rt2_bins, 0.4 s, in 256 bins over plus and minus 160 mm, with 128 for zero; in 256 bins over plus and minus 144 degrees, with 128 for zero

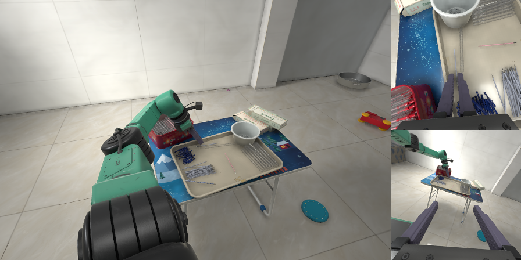R 440 -30 691, 2 96 -28, 98 3 19, 80. L 369 648 510, 49 -8 -87, -17 -99 0, 8. Camera 88 80 1048, 33 72 -61, 91 -42 0

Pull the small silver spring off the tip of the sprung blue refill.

0 128 128 128 128 128 128 0 129 127 113 128 128 128 226
